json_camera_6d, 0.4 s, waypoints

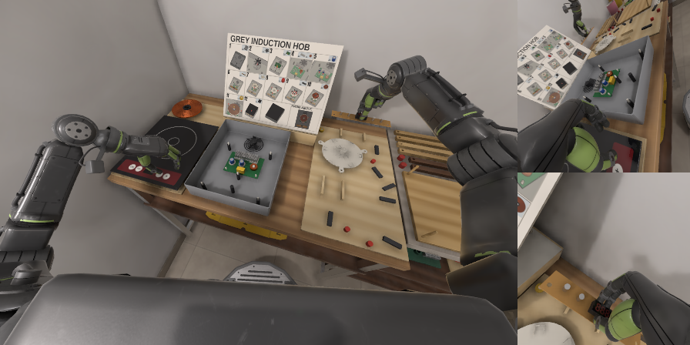R 403 -225 673, -1 61 79, 31 -75 59, 14, tips 15 33 124, 23 62 125, 5 62 125, -10 42 56, -22 42 51. L -294 -15 555, 2 55 84, -89 39 -24, 37, tips 15 -21 124, 23 -73 125, 7 -72 125, -10 -40 66, -22 -39 60. Base. Head 3 55. Camera 555, 0 -57 -82
{"right": {"position": [0.403, -0.225, 0.673], "rotation": [-0.950, -0.254, 0.182, 0.312, -0.748, 0.586], "gripper": 0.014, "thumb": [0.015, 0.033, 0.124], "index": [0.023, 0.062, 0.125], "middle": [0.005, 0.062, 0.125], "ring": [-0.010, 0.042, 0.056], "little": [-0.022, 0.042, 0.051]}, "left": {"position": [-0.294, -0.015, 0.555], "rotation": [0.456, 0.741, -0.493, -0.890, 0.390, -0.236], "gripper": 0.037, "thumb": [0.015, -0.021, 0.124], "index": [0.023, -0.073, 0.125], "middle": [0.007, -0.072, 0.125], "ring": [-0.010, -0.040, 0.066], "little": [-0.022, -0.039, 0.060]}, "base": [0.000, 0.000, 0.000], "head": [0.048, 0.957]}

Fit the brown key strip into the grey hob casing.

{"right": {"position": [0.403, -0.225, 0.673], "rotation": [-0.950, -0.254, 0.182, 0.312, -0.748, 0.586], "gripper": 0.000, "thumb": [0.018, 0.062, 0.112], "index": [0.021, 0.046, 0.120], "middle": [0.005, 0.047, 0.118], "ring": [-0.010, 0.043, 0.056], "little": [-0.021, 0.042, 0.051]}, "left": {"position": [-0.275, -0.012, 0.553], "rotation": [0.476, 0.732, -0.487, -0.879, 0.406, -0.249], "gripper": 0.037, "thumb": [0.015, -0.021, 0.124], "index": [0.023, -0.073, 0.125], "middle": [0.007, -0.072, 0.125], "ring": [-0.010, -0.040, 0.066], "little": [-0.021, -0.039, 0.060]}, "base": [-0.003, 0.026, -0.021], "head": [0.049, 0.957]}
